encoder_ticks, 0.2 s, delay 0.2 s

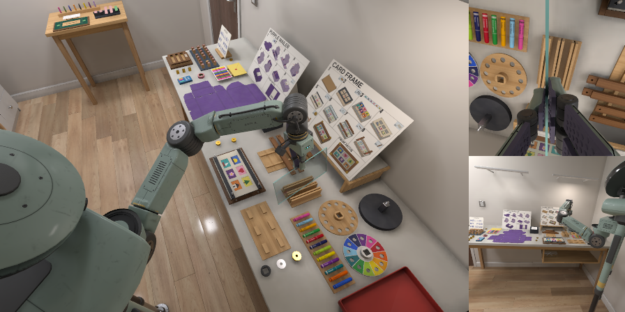R joints -6 107 74 75 -105 -96 -40, 707 -364 216, 3 -22 -98, 56 81 -16, 3. Torso joints 618. Base. Camera 140 -405 920, 56 30 -77, 43 -90 -4
1977,3266,2893,2902,855,951,1593,3,618,0,0,2048

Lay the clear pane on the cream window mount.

1775,3191,2800,3130,863,1077,1445,0,619,0,0,2048
